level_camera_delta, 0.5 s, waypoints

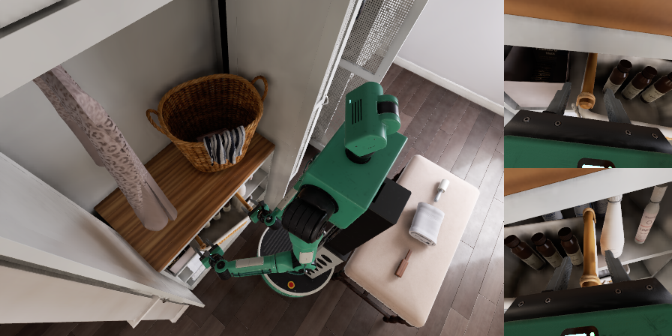R 21 1431 557, -62 48 62, 71 0 70, 56. L -210 1424 327, -59 49 64, 74 0 67, 56. Camera 1636, 3 87 49, 100 -3 0

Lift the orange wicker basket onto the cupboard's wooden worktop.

R472521536499508499500 L455529556500506499500
